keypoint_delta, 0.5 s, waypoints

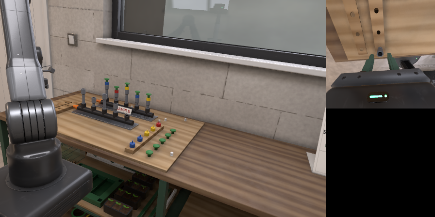R -570 405 1056, 0 100 0, 91 0 -42, 39. Base. Camera 508, 3 34 94, 100 -10 0

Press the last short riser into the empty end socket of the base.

R497535501501500501501500501
